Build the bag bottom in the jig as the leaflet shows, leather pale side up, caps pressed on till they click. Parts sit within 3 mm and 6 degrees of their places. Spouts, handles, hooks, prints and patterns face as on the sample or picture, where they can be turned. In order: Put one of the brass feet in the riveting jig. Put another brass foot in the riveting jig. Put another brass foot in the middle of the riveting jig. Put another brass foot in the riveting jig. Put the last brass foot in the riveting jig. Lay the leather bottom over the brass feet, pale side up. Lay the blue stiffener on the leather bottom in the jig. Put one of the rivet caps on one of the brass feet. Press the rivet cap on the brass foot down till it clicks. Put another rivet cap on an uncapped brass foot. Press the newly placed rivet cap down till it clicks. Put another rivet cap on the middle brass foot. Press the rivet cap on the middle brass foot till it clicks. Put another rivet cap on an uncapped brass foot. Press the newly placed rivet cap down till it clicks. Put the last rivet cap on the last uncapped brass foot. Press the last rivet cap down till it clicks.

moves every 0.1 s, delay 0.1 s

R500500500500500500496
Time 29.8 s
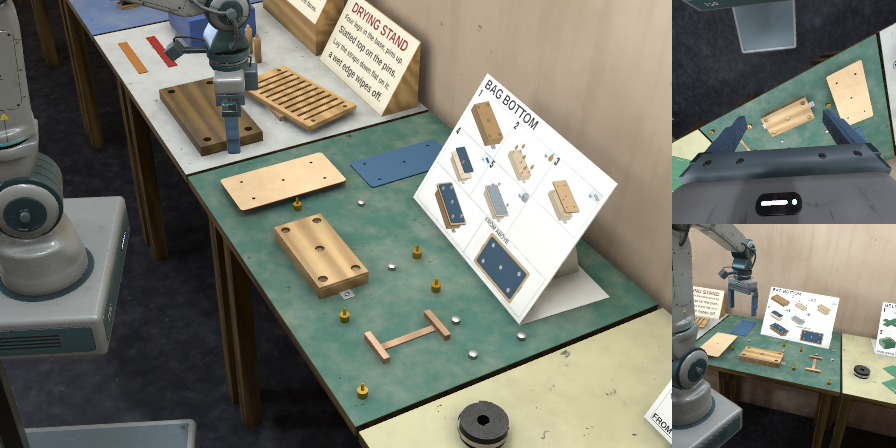C536 R459696580500600500494500600110e380609550

R504504494
R509511485500500500490
R516518475
R521523468500500500493
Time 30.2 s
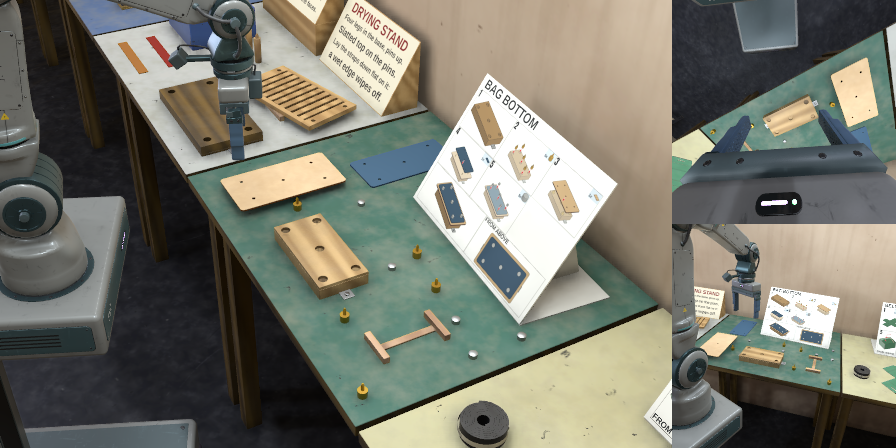C536 R463700574500600500494500600098e384609551

R524526464
R524527463500500500492
R524526463
R524526463500500500493
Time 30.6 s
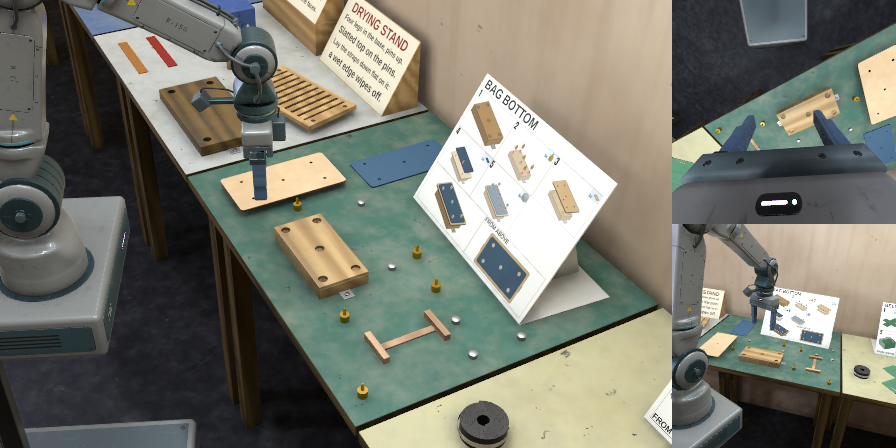C536 R473712558500600500493499600083e396611550

R524526463
R524527462500500499493
R524527463
R524526463499500500492
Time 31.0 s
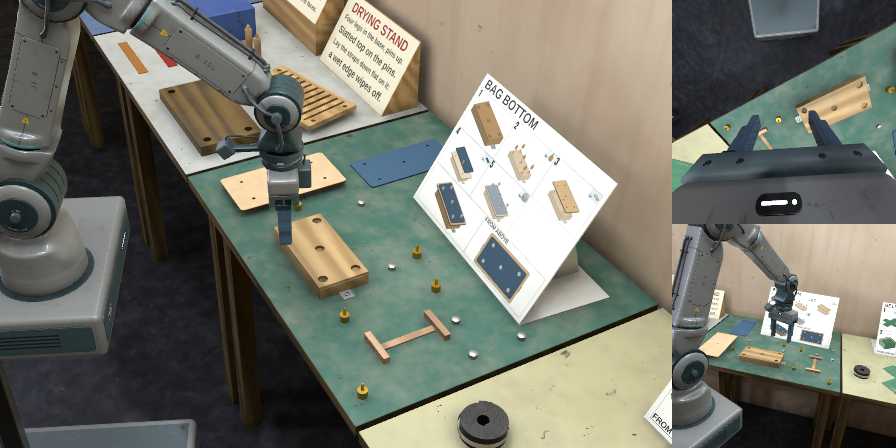C536 R484724542500600501493499600069e410615548

R525526463
R525527463500500499493
R524527462500500499500
R523526462500500500492
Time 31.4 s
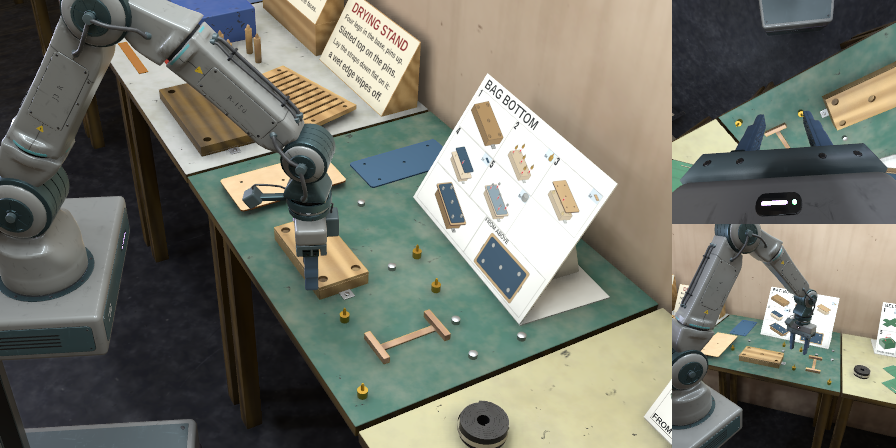C536 R494736525500600500493500600054e426623541

R524526463
R524527463499500499493
R524526463499500499500
R524526464500500500497
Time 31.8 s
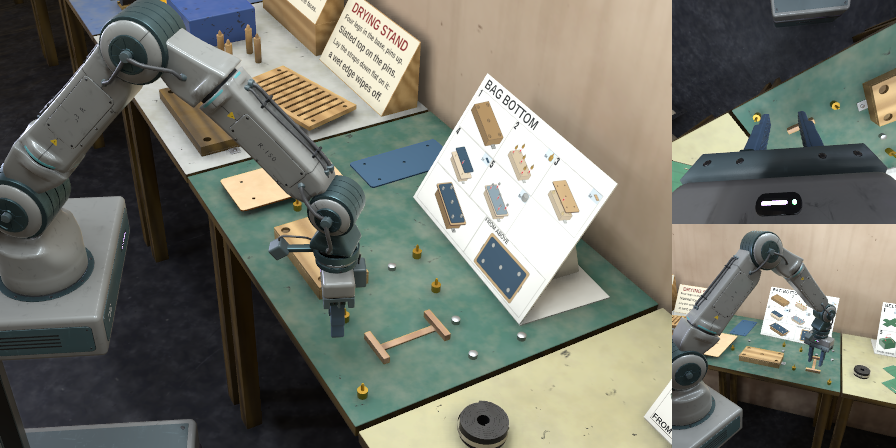C536 R505747509500600500493500600039e439634533

R520522470
R514516478
R508508487
R505504494
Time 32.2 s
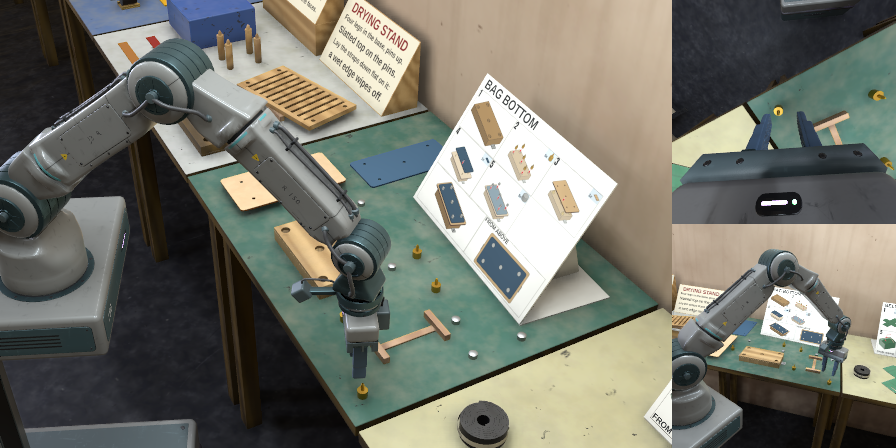C536 R511755498500600500493499600036e446643526

hold
hold
R500499500
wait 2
R500502499
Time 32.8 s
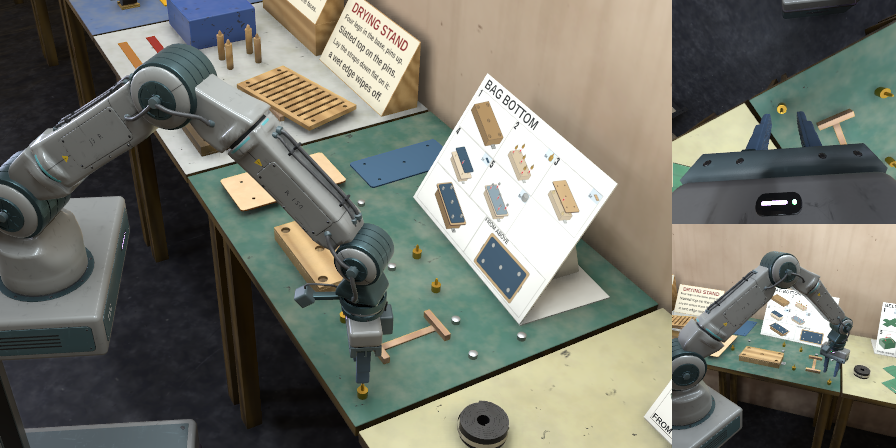C536 R512755498500600500493500600036e446644526

R501513498
R503524497500500500491
R503528498
R501525499
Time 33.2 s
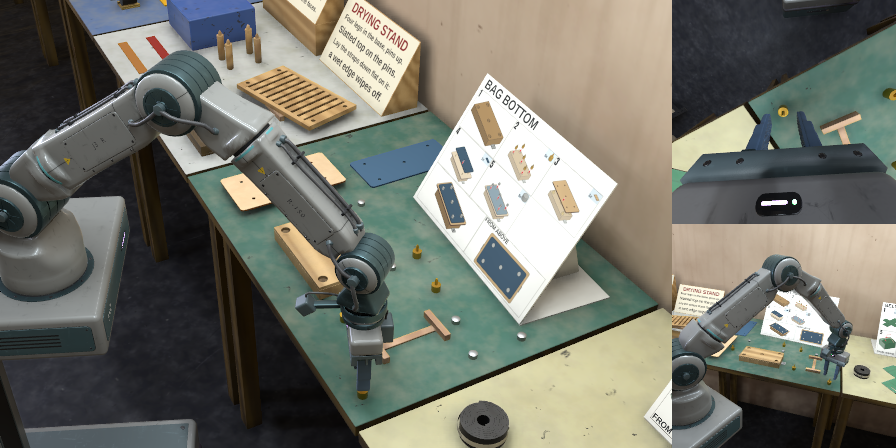C536 R513762497500600500493500600027e450649524

R500515500
hold
R500500500
R500500500499500499473
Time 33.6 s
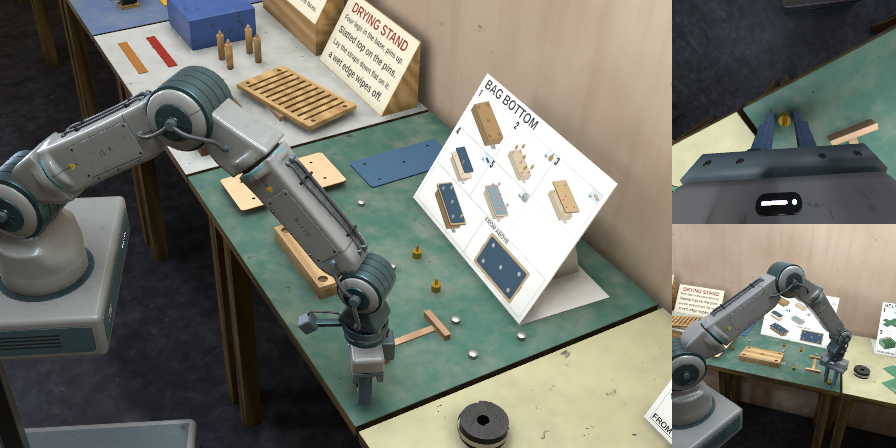C536 R513767497500600500493500600027e451651524

R500500500
R499499501500500500500
hold
R500500500
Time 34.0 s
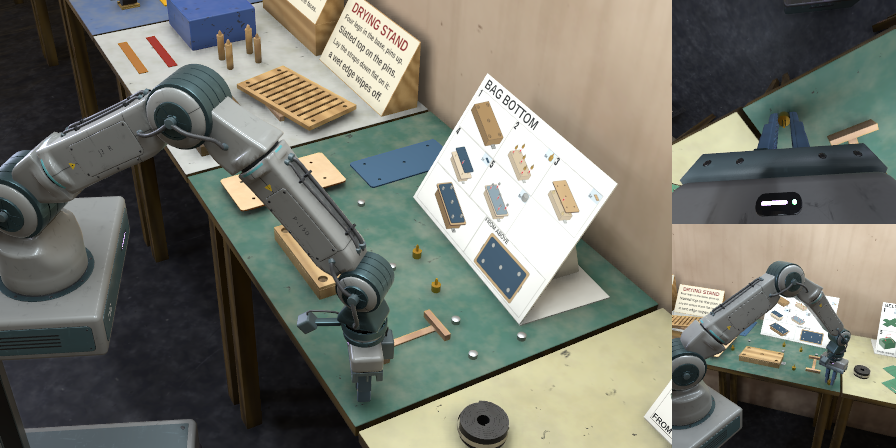C536 R512767497500600500493500600016e451651524

hold
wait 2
R499488505
R497478512
R492479528
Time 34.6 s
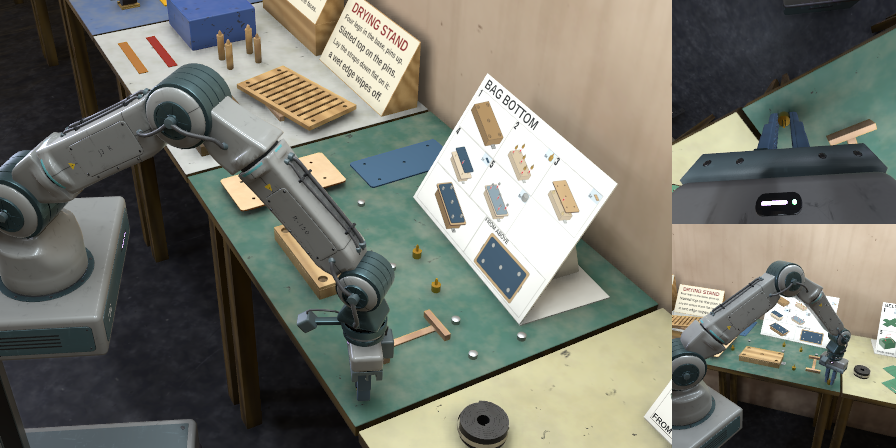C536 R512764498500600500493500600016e449647526

R488487543
R488491551
R487492552
R487493551
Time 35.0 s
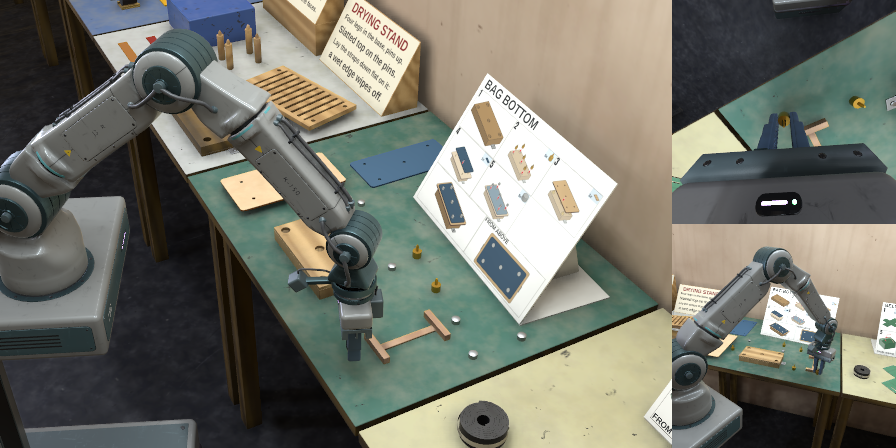C536 R508759514500600500493500600016e445641534

R487492551
R487492551
R487492551
R487493551
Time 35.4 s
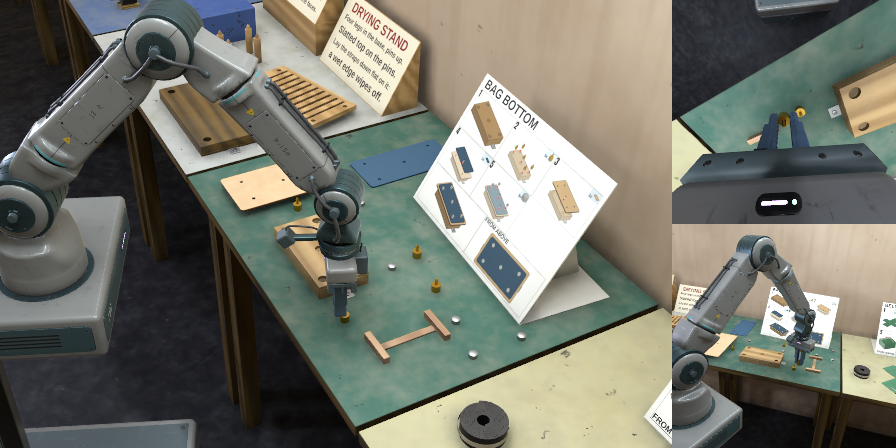C536 R502755540500600500493500600016e439633549

R488493548
R490494538
R494496526
R496498513
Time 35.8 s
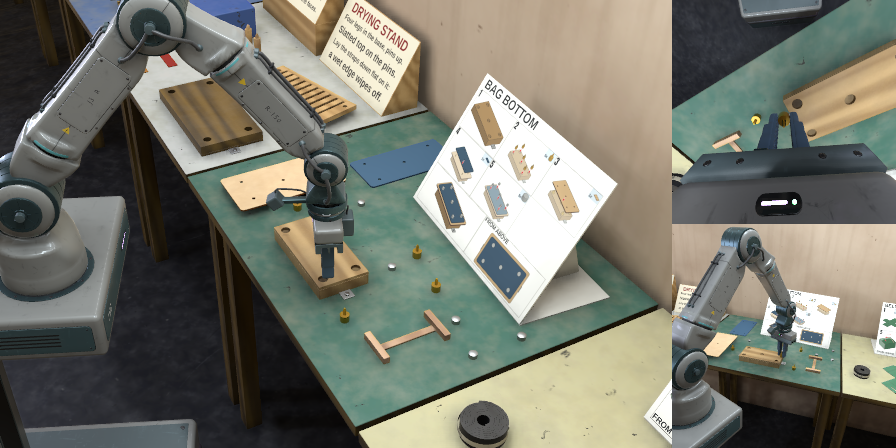C536 R498752558500600500493500600016e435630557

R498499505
R500500502
hold
hold
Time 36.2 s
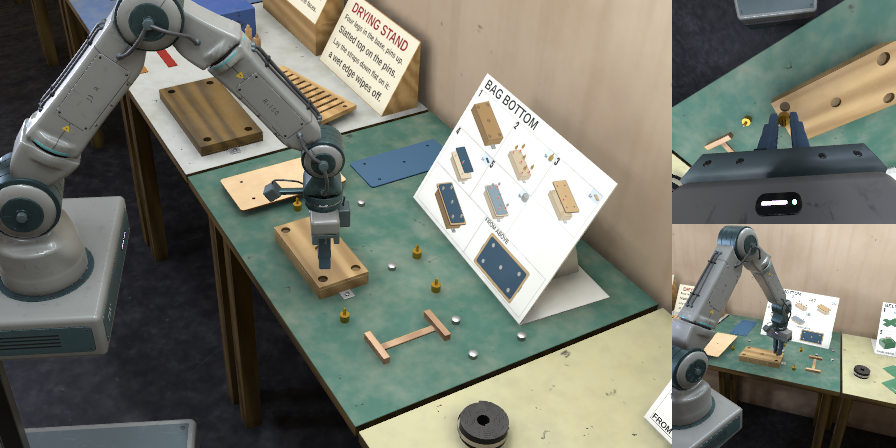C536 R497752561500600500493500600016e435630558

hold
hold
R499509500
R498517501
R498518501
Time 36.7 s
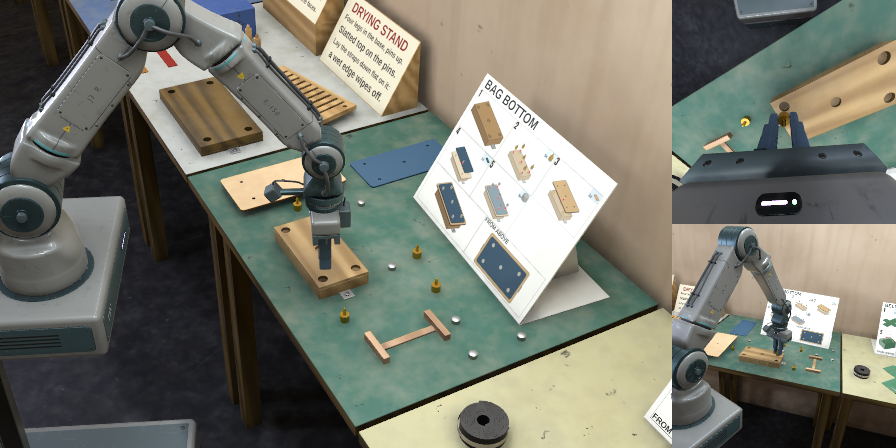C536 R497755561500600500493500600016e437632558

R499514501
R499512500
R500510500
R500506500
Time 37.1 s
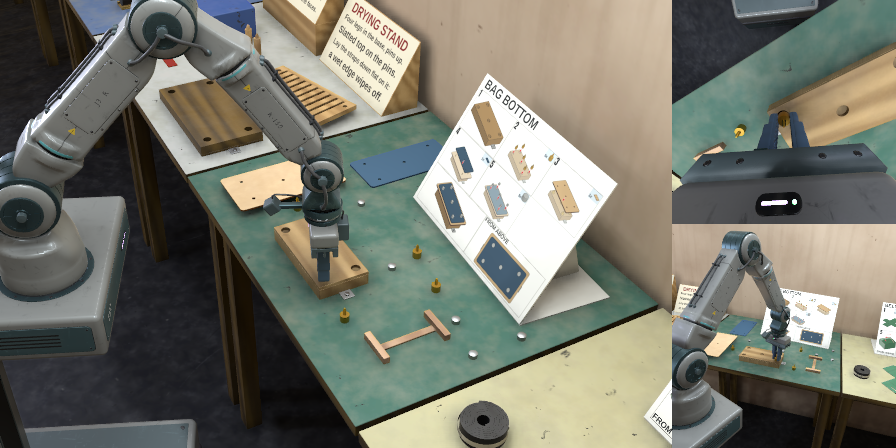C536 R496760561500600500493500600016e439634559

hold
hold
R500502500500500500511
hold
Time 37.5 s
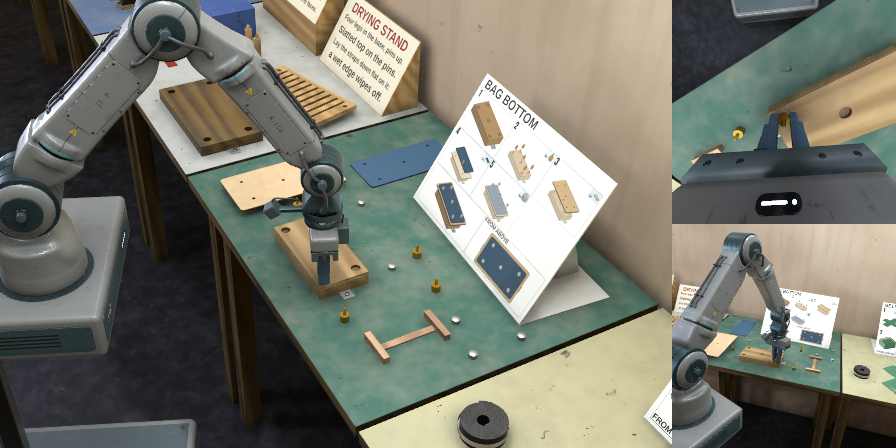C536 R496762561500600500493500600016e440634558

hold
hold
R500496501
R500486500
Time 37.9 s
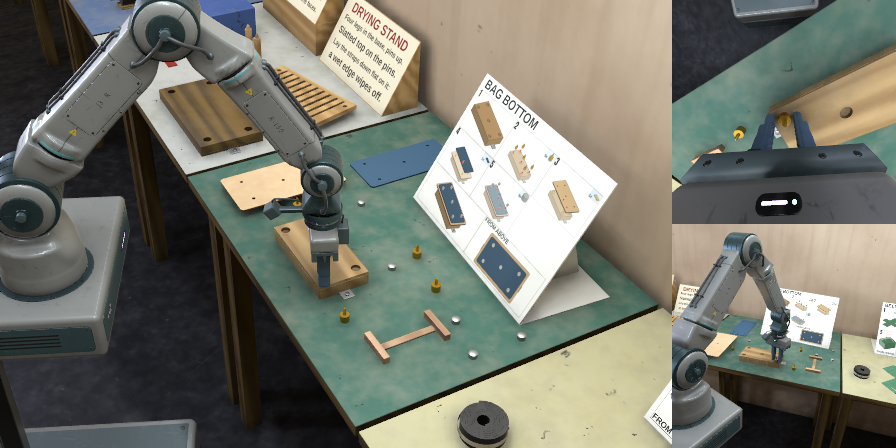C536 R496762561500600500493500600027e440634558

R504480491500500500508
R511482477
R516493467
R518505463
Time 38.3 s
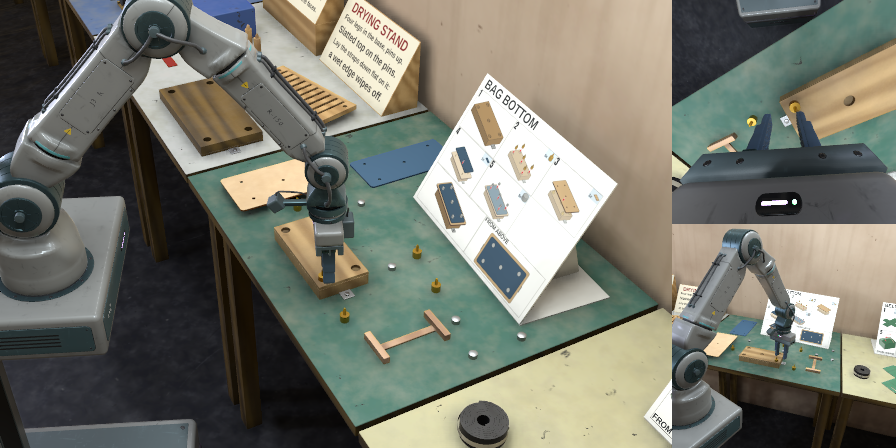C536 R500755553500600500493500600035e438632554

R516510468
R512509477
R507505487
R503502494
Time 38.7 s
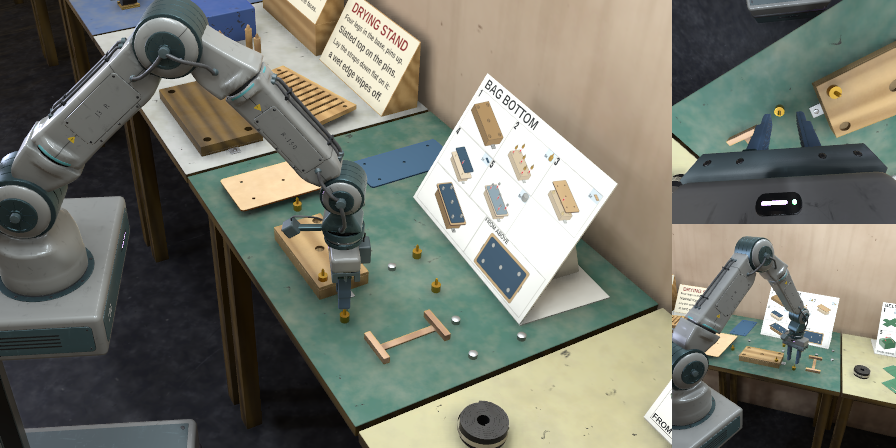C536 R506758542500600500493500600035e443637548

R501501497
hold
hold
R500500500
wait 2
R500509500500500500496
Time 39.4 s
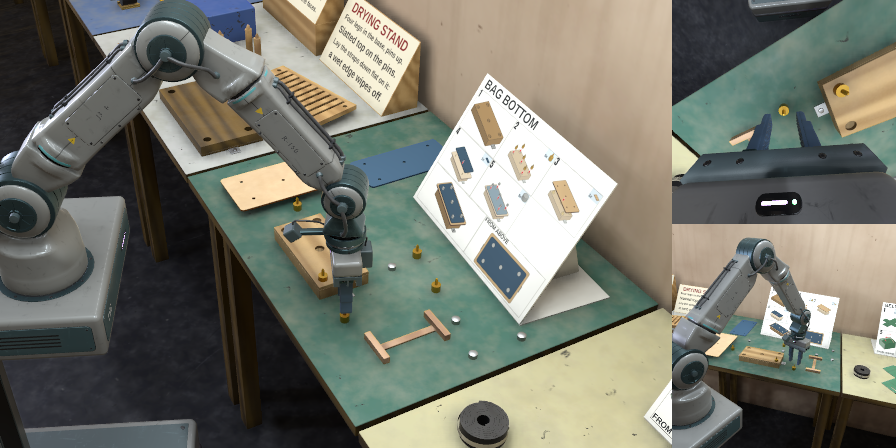C536 R506759541500600500493500600035e443637548

R500518500500500500492
R500521499
R500518499
R500510500
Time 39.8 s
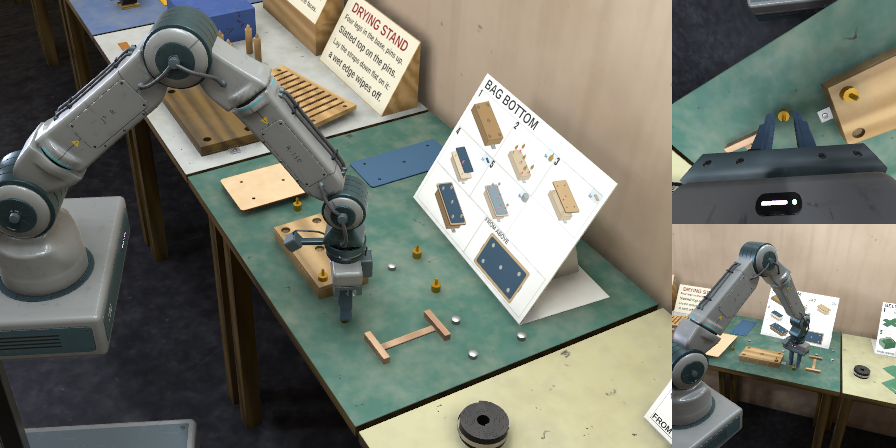C536 R506766541500600500493500600027e447641547

R500504500
hold
hold
R500500500500500500473
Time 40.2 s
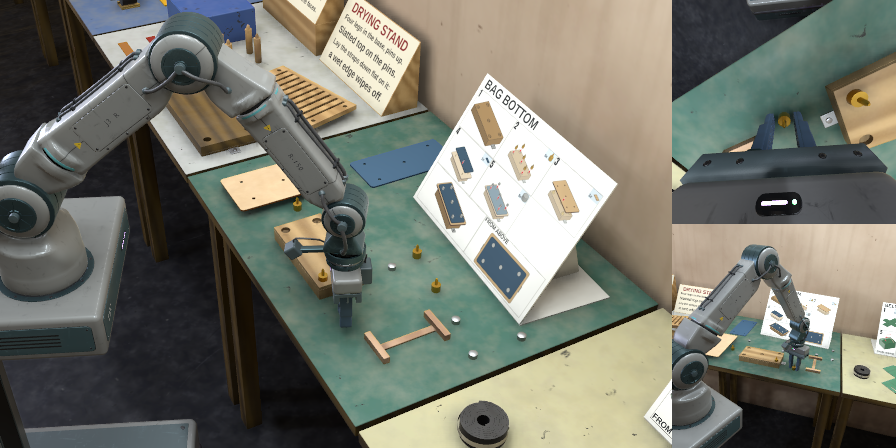C536 R506768541500600500493500600027e448642547

hold
hold
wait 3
R501488504
R502477510
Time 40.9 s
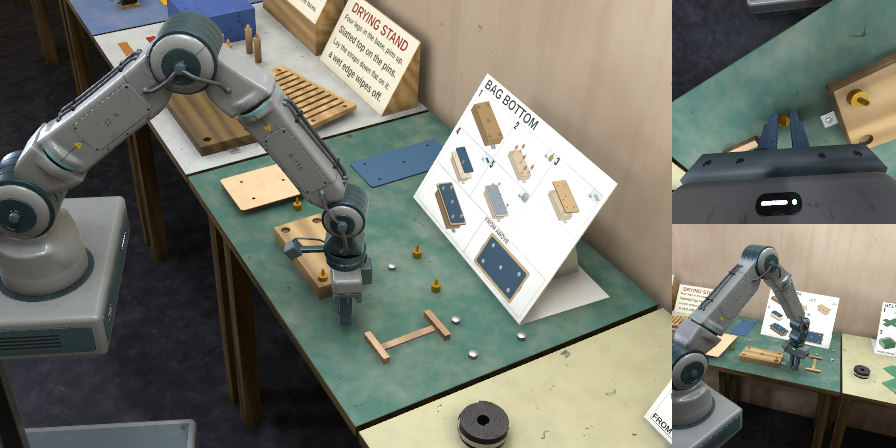C536 R506767541500600500493500600016e447641548

R505475525
R509479539
R510482547
R509484546
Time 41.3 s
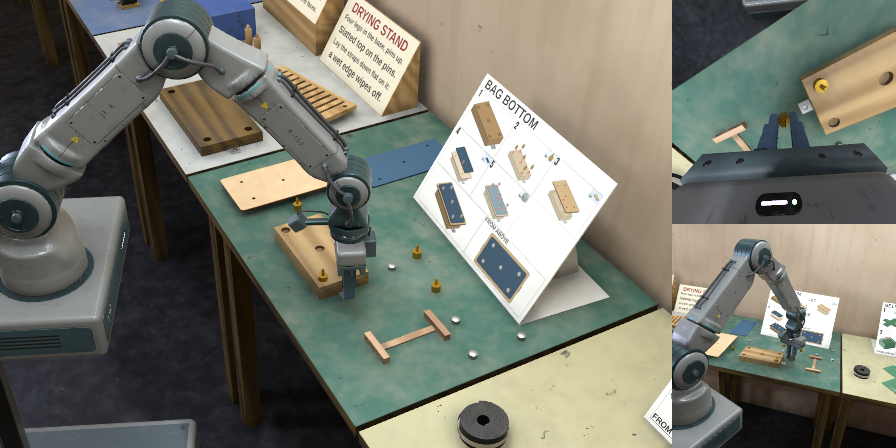C536 R508758551500600500493500600016e444638553

R507488535
R505492523
R503496512
R501498506
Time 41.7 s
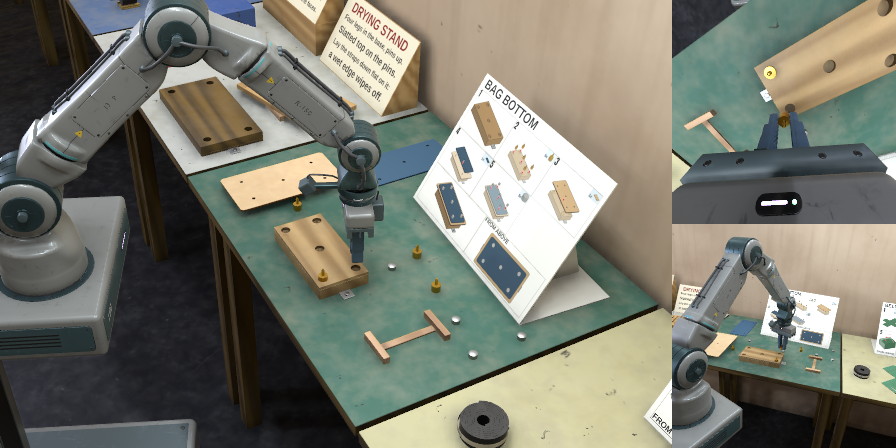C536 R512752568500600500493500600016e443638561

hold
hold
R500500500
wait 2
R499509500
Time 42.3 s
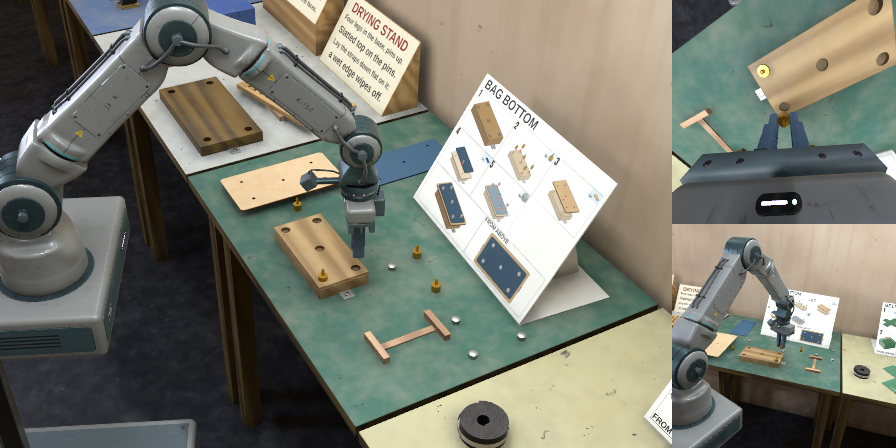C536 R512752569500600500493500600016e443638562

R498517500
R498519500
R499514500
R499512500
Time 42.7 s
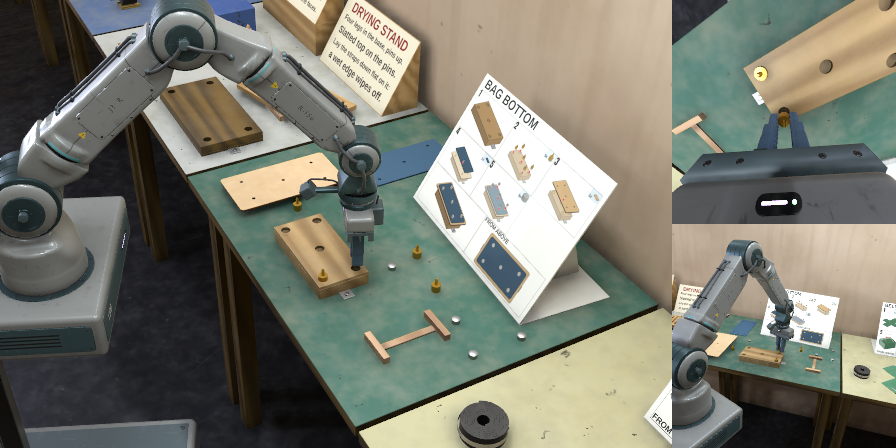C536 R511758569500600500493500600016e445640562

R500510500
R500506500
hold
hold
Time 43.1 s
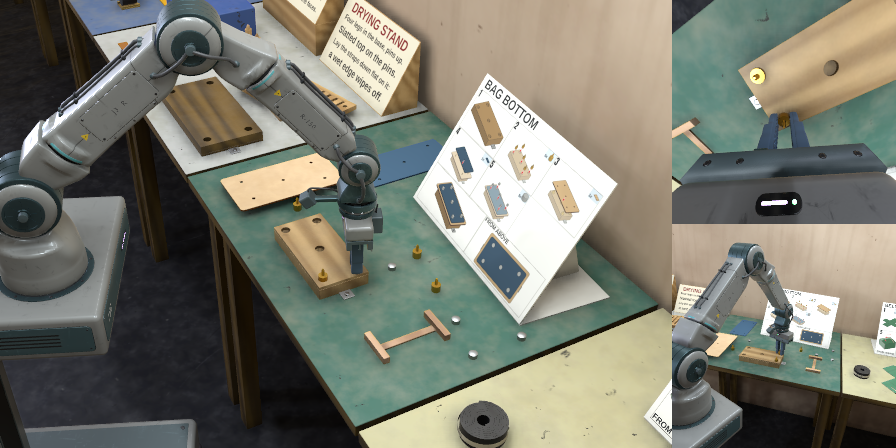C536 R511762569500600500493500600016e447642562

R500502500500500500511
hold
hold
hold
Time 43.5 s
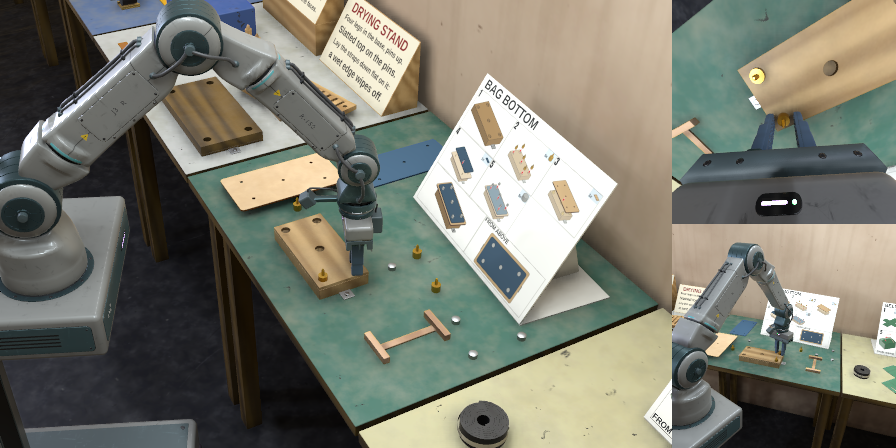C536 R511762569500600500493500600027e447642562

R500495499
R501483499
R512477497500500500508
R530482494
R544494491499500500507
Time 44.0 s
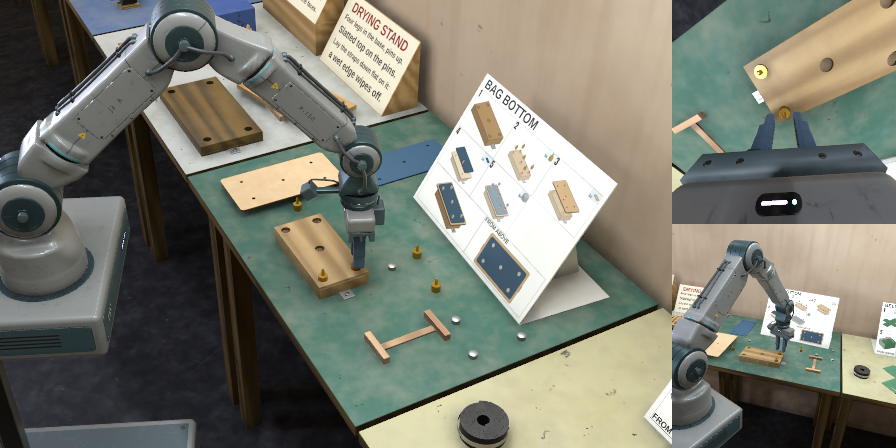C536 R515755568500600500493500600035e447642561

R549503491
R549507491
R548509490
R542508492
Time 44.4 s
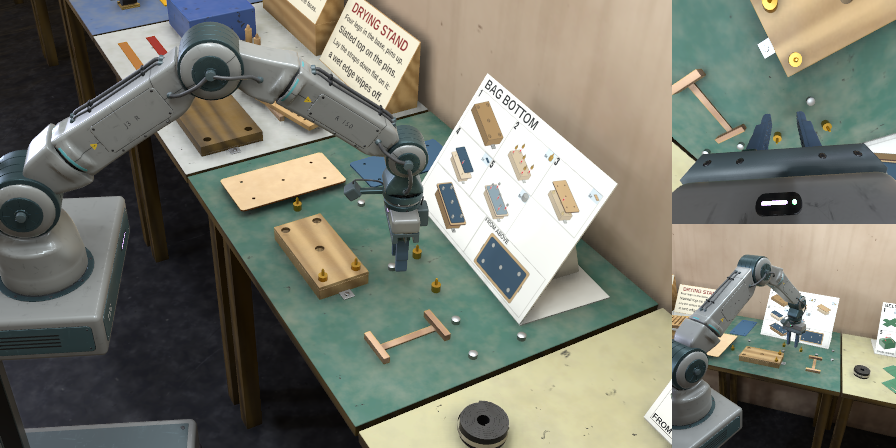C536 R536756564500600499493501600035e459659559

R530506494
R518503497
R509501498
R504500499
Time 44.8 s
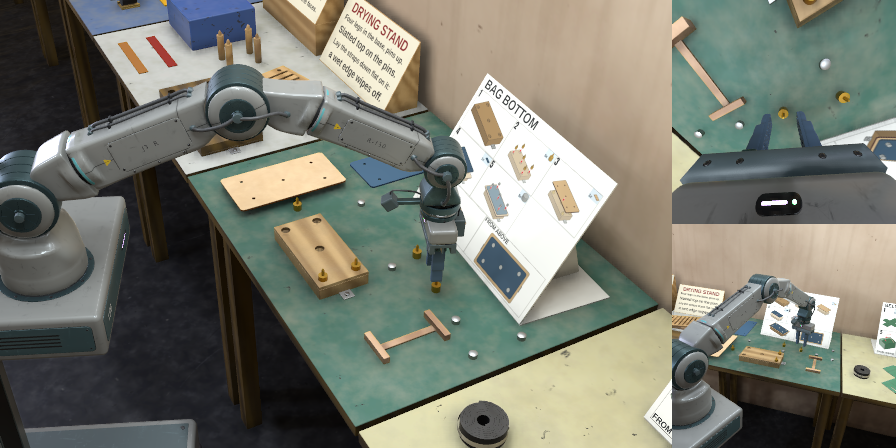C536 R547758561500600499493501600035e464670557

R502500500
hold
R500500500
hold
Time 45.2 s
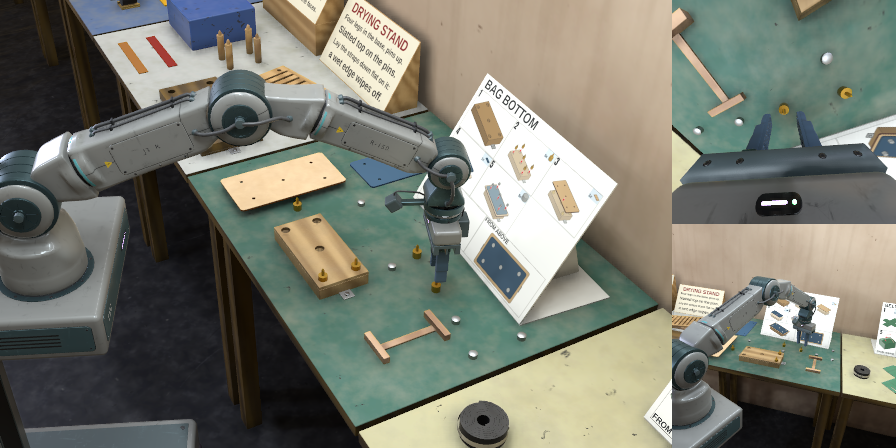C536 R548758561500600499493501600035e464670557

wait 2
R500509500500500500496
R499518500500499500491
R499522500
R500518499
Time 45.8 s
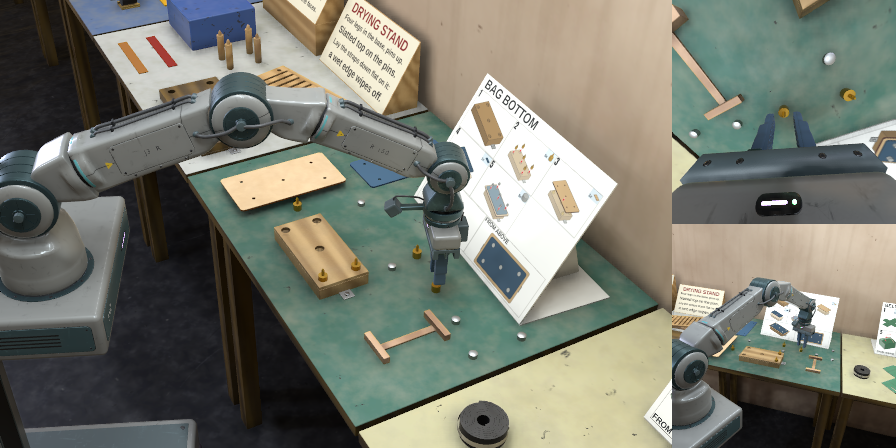C536 R548764561500600499492501600026e465673557

R500510499
R500504500
hold
R500500500500500500473
